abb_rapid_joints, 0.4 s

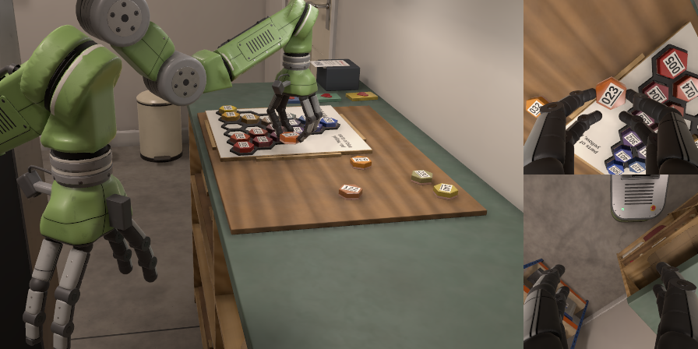R joints 7 -38 75 80 110 160 12, 392 -237 148, 0 0 -100, 0 100 0, 126, tips 18 -74 147, 18 74 147, -18 74 147, -18 -74 147. L joints 62 0 29 83 122 146 53, 276 563 73, 1 0 -100, -99 10 -1, 38, tips 18 27 147, 18 -27 146, -18 -20 145, -18 21 146. Torso joints 792. Base. Camera 810 -674 554, -41 82 -40, 89 45 2
T_ROB_R: MoveAbsJ [7.5,-38.3,75.1,80.0,109.8,159.7,12.3], vmax, fine, tool0;
T_ROB_R: g_MoveTo 126.1;
T_ROB_R: Set_thumb [18.4,-73.8,146.7];
T_ROB_R: Set_index [18.4,73.6,146.7];
T_ROB_R: Set_middle [-18.4,73.6,146.7];
T_ROB_R: Set_ring [-18.4,-73.6,146.7];
T_ROB_L: MoveAbsJ [62.1,0.4,29.4,82.6,121.7,146.3,53.3], vmax, fine, tool0;
T_ROB_L: g_MoveTo 38.3;
T_ROB_L: Set_thumb [18.4,27.0,146.7];
T_ROB_L: Set_index [18.4,-27.3,146.3];
T_ROB_L: Set_middle [-18.4,-20.5,145.4];
T_ROB_L: Set_ring [-18.4,20.7,145.7];
Set_torso [792.0];
Set_base [0.0,0.0,0.0];

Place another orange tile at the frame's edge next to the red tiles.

T_ROB_R: MoveAbsJ [7.4,-38.2,75.1,80.0,109.8,159.7,12.3], vmax, fine, tool0;
T_ROB_L: MoveAbsJ [78.4,1.0,25.5,86.8,118.6,149.4,78.5], vmax, fine, tool0;
T_ROB_L: g_MoveTo 23.3;
T_ROB_L: Set_thumb [18.4,23.7,145.8];
T_ROB_L: Set_index [18.4,-21.6,144.9];
T_ROB_L: Set_middle [-18.4,-20.3,145.5];
T_ROB_L: Set_ring [-18.4,20.5,145.7];
Set_base [0.0,0.1,0.0];
